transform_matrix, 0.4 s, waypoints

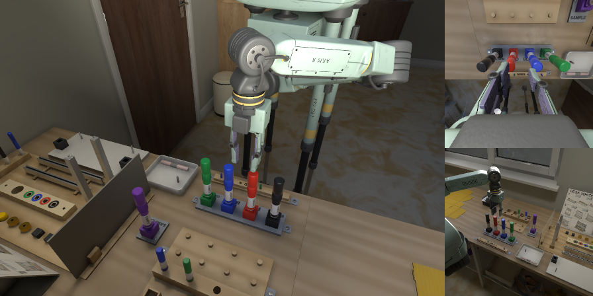R 607 128 953, 0 0 -100, 20 -98 0, 37. Base. Camera 1020 357 1355, -64 -46 -62, -57 82 -2
matrix: 0.979 0.202 0.005 0.607 0.202 -0.979 -0.002 0.128 0.004 0.003 -1.000 0.953; gripper: 0.037
base: 0.000 0.000 0.000

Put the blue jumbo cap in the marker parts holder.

matrix: 0.979 0.202 0.004 0.616 0.202 -0.979 -0.001 0.086 0.003 0.002 -1.000 0.924
